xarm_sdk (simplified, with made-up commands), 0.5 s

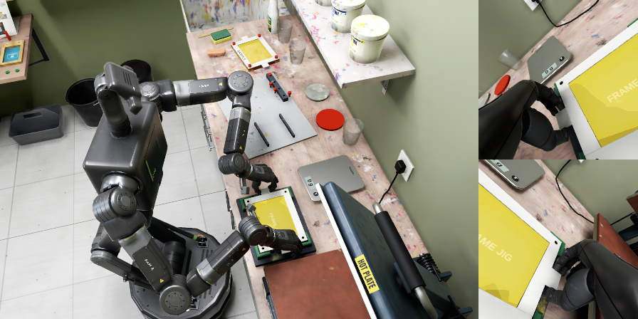R 523 -182 46, 7 -6 -100, 94 35 5, 28, tips 15 25 124, 21 67 125, 4 67 125, -12 63 122, -28 64 109. L 436 54 51, 4 4 -100, -94 -34 -5, 27, tips 15 -25 125, 24 -68 125, 6 -68 125, -10 -43 56, -22 -42 50. Base. Camera 494 -835 1383, -10 61 -79, 99 10 -5
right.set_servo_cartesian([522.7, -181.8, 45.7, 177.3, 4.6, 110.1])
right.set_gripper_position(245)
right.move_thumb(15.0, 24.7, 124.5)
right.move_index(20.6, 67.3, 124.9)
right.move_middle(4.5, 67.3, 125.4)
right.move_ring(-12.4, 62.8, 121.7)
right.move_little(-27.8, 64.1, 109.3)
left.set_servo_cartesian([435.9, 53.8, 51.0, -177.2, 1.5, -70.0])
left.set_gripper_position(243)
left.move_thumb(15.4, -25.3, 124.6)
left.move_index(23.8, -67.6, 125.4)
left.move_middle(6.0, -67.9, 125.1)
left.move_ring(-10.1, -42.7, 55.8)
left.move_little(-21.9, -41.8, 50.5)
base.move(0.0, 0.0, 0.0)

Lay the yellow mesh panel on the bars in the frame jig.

right.set_servo_cartesian([523.0, -183.6, 41.2, 179.0, 6.3, 110.2])
right.set_gripper_position(115)
right.move_thumb(15.5, 35.1, 122.3)
right.move_index(21.1, 61.9, 124.3)
right.move_middle(3.9, 62.9, 124.3)
right.move_ring(-12.4, 63.4, 121.7)
right.move_little(-27.8, 64.0, 109.3)
left.set_servo_cartesian([435.6, 51.9, 40.8, -178.7, 0.0, -70.0])
left.set_gripper_position(110)
left.move_thumb(16.1, -38.3, 120.9)
left.move_index(22.9, -60.7, 123.6)
left.move_middle(5.9, -63.2, 123.5)
left.move_ring(-10.6, -42.2, 56.4)
left.move_little(-21.5, -41.8, 50.4)
